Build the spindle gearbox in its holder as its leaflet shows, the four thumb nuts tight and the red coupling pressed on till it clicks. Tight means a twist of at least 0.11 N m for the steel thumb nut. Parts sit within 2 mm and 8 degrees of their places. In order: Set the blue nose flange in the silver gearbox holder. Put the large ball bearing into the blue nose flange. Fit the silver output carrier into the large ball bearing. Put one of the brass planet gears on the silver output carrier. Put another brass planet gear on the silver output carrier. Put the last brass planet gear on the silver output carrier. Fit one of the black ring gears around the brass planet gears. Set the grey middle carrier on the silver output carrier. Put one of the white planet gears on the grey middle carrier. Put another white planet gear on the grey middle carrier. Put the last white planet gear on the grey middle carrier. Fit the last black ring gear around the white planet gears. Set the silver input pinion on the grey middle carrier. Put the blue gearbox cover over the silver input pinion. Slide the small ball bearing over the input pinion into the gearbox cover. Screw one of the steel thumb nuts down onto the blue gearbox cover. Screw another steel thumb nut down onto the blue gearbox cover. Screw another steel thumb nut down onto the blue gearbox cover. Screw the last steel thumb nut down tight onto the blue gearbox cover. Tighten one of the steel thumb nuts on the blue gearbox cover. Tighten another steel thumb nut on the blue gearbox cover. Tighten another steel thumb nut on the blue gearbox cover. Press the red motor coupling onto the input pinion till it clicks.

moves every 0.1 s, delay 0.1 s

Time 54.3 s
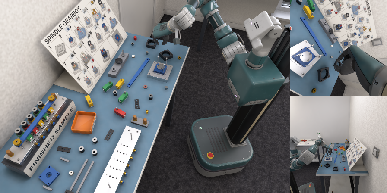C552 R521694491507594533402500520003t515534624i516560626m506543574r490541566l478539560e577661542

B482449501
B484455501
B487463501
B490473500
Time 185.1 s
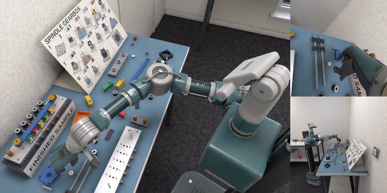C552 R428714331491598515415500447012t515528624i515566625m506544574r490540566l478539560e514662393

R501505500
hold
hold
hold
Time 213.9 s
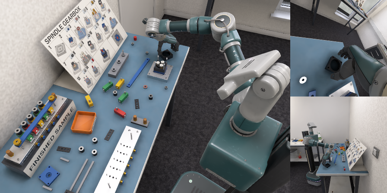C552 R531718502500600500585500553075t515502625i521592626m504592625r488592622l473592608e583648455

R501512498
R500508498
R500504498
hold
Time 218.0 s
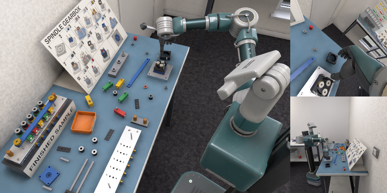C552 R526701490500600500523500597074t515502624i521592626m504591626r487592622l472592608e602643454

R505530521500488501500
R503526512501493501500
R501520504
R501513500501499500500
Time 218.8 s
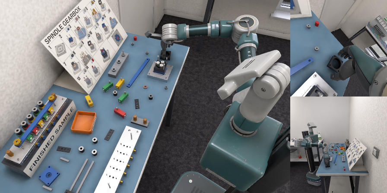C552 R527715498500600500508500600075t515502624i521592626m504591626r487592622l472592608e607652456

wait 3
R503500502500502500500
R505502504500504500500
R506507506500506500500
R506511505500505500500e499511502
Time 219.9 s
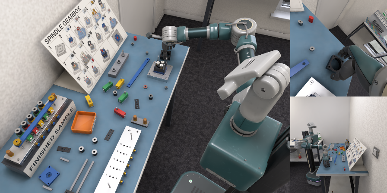C552 R530721501500600500515500599075t515502624i521592626m504591626r487592622l472592608e607656457

R500504498
hold
hold
Rt500503500i500499500m500497500r500498500l500497501
Rt500508500i500494500m500492500r500492500l500491501
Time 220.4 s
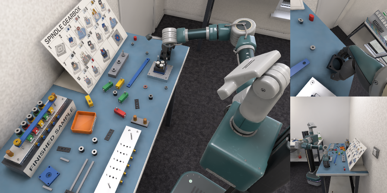C552 R530723501500600500515500599075t515502624i521592626m504591626r487592622l472592608e606657457

Rt500512500i500490500m500488500r500489500l500490500
Rt500510500i500490500m500495500r500490500l500498499
Rt500504500i500497500m500495500r500495500l500498500
Rt500498500i500496500r500500499l500499500
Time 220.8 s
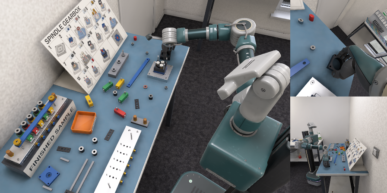C552 R530723501500600500515500599055t515512624i521581626m504582626r487581622l473583609e606657457

Rt500506499m500497499r500499499l500495500
Rt501516498i500493499m500497499r500498500
Rt501522497i500491499m500495499r500497500
Rm500494499
Rt501522496i500488498m500491498r501496500l500497500
Rt500521496
Rt500519497i500489498m501492499
Rt500518498i499491499m501493499
R500494498t500516498i499492499m501494499
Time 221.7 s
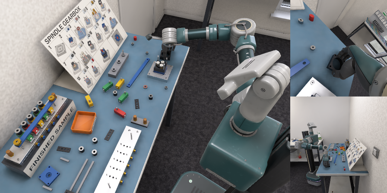C552 R530723501500600500515500599050t516513624i521579625m504579625r488581622l472576609e606657457

R500485498t499514498i499493499r500497500
R499472497t499513498i500494499m500495499
R499461495500501500500t499512499
R497453487500502500500i500495500
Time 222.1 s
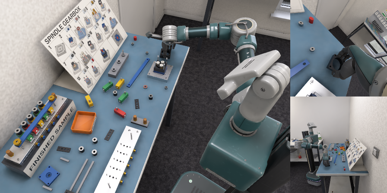C552 R530718501500600500515500599051t515513624i521579625m504579625r488581622l472575609e607655456

R494448477500504500500t500513499i500494500
R490454465500506500500t500514498e490481497
R487466454500507499500e485480497
R487480450500508499500e481483497
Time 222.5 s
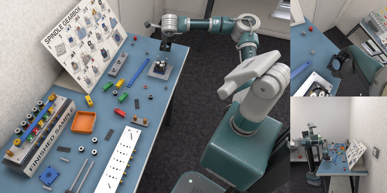C552 R528700493499600500520500598051t515513624i521579626m504579625r488581622l472575609e606649455

R488489453500508499500t499513499
R490496460500507500500
R491500467500506500500t499512499
R494505475i499495499r500498499
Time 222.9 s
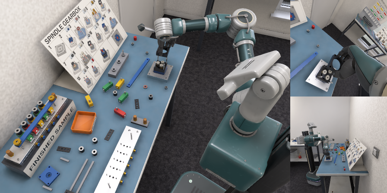C552 R522694475499600500530500595051t515513624i521579626m504579625r488581622l472575609e599644454

R497506485499502499500
R499506493
R500503497
Rt500514498i500494499
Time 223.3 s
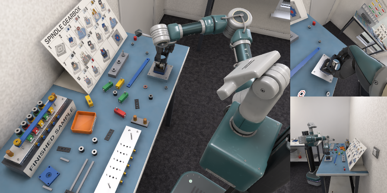C552 R521697469500600500534500594051t515512624i521579625m504579625r487581621l472575609e595643454

R500499498
hold
hold
hold
hold
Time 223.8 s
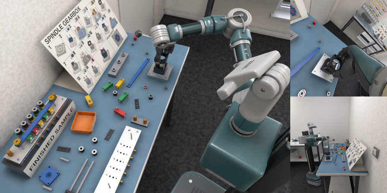C552 R521697468500600499534501594051t515513624i521579625m504579625r487581621l472575609e595644454

R500500500500500501500
R500502501499500502500
R501504500
R501505499
R500505498
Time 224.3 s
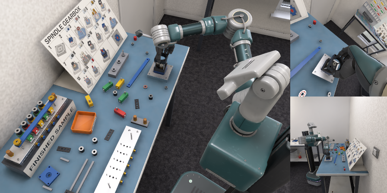C552 R521699469498600498534502594051t515513624i521579625m504579625r487581621l472575609e596644455

R500505499
hold
hold
R501499498
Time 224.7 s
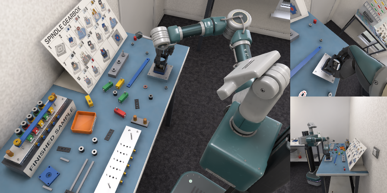C552 R520701469498600498534502594051t515513624i521579625m504579625r487581621l472575609e596645455

hold
hold
R500499499
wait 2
R500504498
R500509498
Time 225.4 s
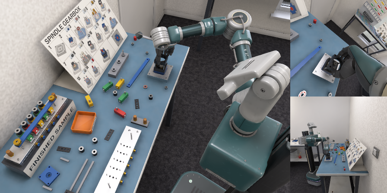C552 R521701469498600498534502594051t515513624i521579625m504579625r487581621l472575609e596645455

R500510498
R500507499
R500506498
R500506498
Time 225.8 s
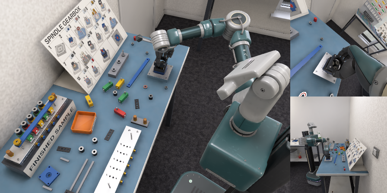C552 R520705469498600498534502594051t515513624i521579625m504579625r487581621l472575609e595647455

R501506498
R501505498
R501505499
R501504499
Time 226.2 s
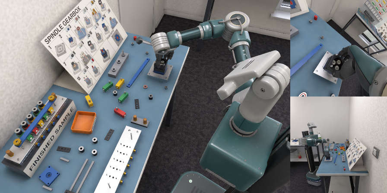C552 R521708469498600498533502594051t515513624i521579625m504579625r487581621l472575609e595648456

hold
R501501498
hold
hold
Rt499514498m501495499
hold
Rt499515498
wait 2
R500501499t499508500i500497500m500497500r500499500
Rt500499500i500499500m500499500r500499500
Ri500501500m500501500r500501500l500501500
Rt500499500i500502500m500502500r500502500l500502500
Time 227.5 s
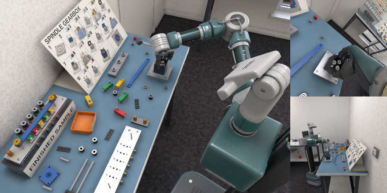C552 R521709469498600499534502594053t515511624i521579625m504579625r487581621l472575609e595648456

Rt500499500i500503500m500503500r500503500l500503500
Rt500498500i500503500m500503500r500504500l500504500
Rt500493500i500507500m500508500r500507500l500512500
Rt500495500i500507500r500505500l501510500
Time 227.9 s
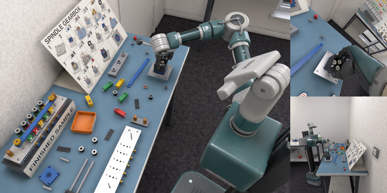C552 R521709469498600498534502594057t515510624i521582625m504582625r487584621l472579609e595649456

hold
Rl500502499
R500496498l499502499
R500489498l500501500
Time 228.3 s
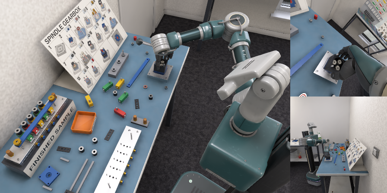C552 R521709469498600498533502594069t515505624i521589625m504588625r487589621l473589609e595649456

R500483498l500501500
R501480499
R500481499
R500483499e502492498
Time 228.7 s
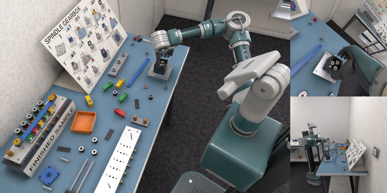C552 R521704469498600498534502594069t515504624i521589625m504589625r487589621l473589609e596647455

R500489498
R500494498
hold
hold
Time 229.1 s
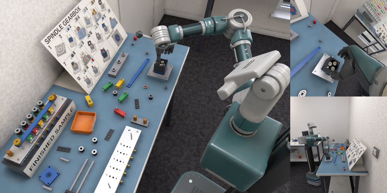C552 R521699469498600498534502594069t515504624i521589625m504589625r487589621l473588610e596644455

hold
Rm500499500
Rt500496501i498505501m500487496r500494500l499501500
Rt500490500i496511500m501467481r501470490l502484501
Rt500486499i495514499m501461463r502454466l506458489
Rt500488498i496511498m502472460r502463450l507452463
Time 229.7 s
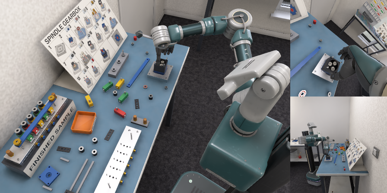C552 R521699469498600498534502594069t515500625i519595626m504571619r488577619l473584611e596644455

Rm501489474r502484459l503473452
Rm501497489l500494467
Rm500499494l500502488
Rr500500498
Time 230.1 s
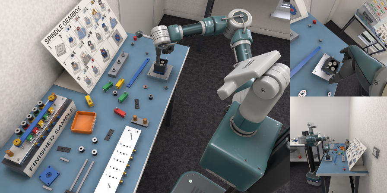C552 R521699469498600498534502594072t515488623i515606624m506544579r490540568l479538564e596644455

R496497501t500510502i500495502m500500497l500501497
R489492505500499500500t500516502i500489502l500501497
R478490512501497500500t500515501i500489501
R466492518501496500500t500510500i500488500
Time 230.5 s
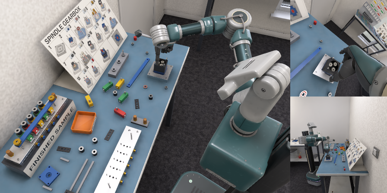C552 R519698470498600498533502594060t515497625i515600625m506543574r490540566l478539560e594644454

R454496525501495500500t500509500i500489500
R445498530501493500500t500512500i500488500
R440499533501492500500t500511500i500489500
R439498534502493500500t500509500i500489500
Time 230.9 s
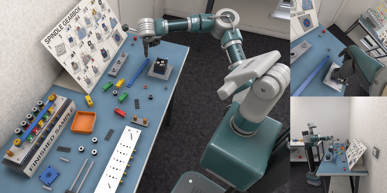C552 R502696479499600498527502596038t515511625i515584626m506543574r490540566l479539560e580643452

R444501532502494501500t500508500i500488500
R451505528502494501500t500509500i500489500
R461511522502495501500t500503500i500494500
R471516515502496501500t500505500i500496500
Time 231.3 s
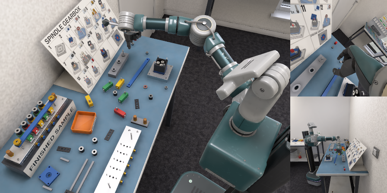C552 R480697492500600499518501598019t515523625i515569626m506543574r490540566l479539560e557647446

R482517509t500504499i500495499
R492515504501499501500t501511497i501488497m500500498r500501498l500500498
R498509501t500501500i499500500m500501500r500501500l501500500
R501505499i499504501m500500501r500500501
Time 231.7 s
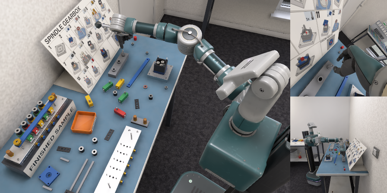C552 R471704497500600499514501599008t515529624i516562625m506543574r490540565l479539559e547654440

Rl500500501
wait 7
R501499498
hold
hold
R500504496
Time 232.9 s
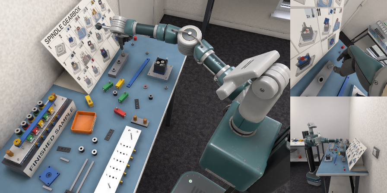C552 R471705497500600500514500599012t515528625i515565625m506543575r490540566l479539560e547654441

R500510494
R500516495
R501517497
R501516498
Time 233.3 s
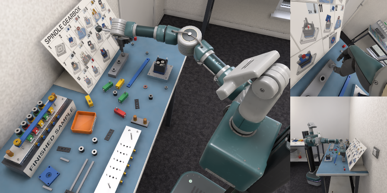C552 R471709496500600500514500599012t515528625i515565625m506543575r490540566l479539560e547656441

R501512498
R501508498
R501506498
hold
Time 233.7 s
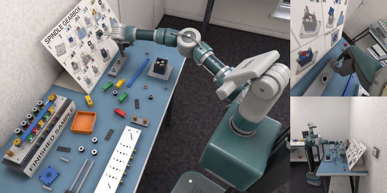C552 R471714496500600500514500599012t515528625i515565625m506543575r490540566l479539560e547658442

hold
hold
Rt500507500i501495500
hold
Rt500506500i501494500
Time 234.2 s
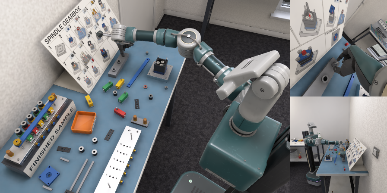C552 R471715496500600500514500599010t515529625i515564626m506543575r490540566l479539560e547658442

Rt500506500i500495500
Rt500503499i500498499
R500500498t500508498i500493498m500500498r500500498l500500498
Rt500502499i500498499m500500499r499500500l501500500
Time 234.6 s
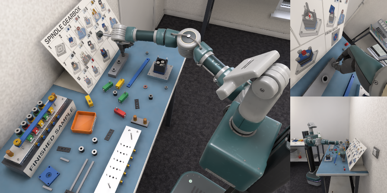C552 R471715496500600500514500599000t515537625i516558626m506543575r490540566l479539560e547658442

Rt500506499i501494499m500500498r500500499l501500499
Rt501507498i501493498m500500497r500500497l501500497
Rl500500497
Ri501493498m500500497r500500497
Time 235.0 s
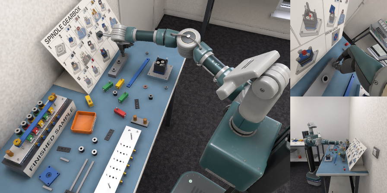C552 R471715496500600500514500599000t515538624i516556625m506544572r490540564l479539558e547659442

Rm500500497r500500497l500500498
Rm500500497l501501498
hold
Rm500500497r500501498l500501498
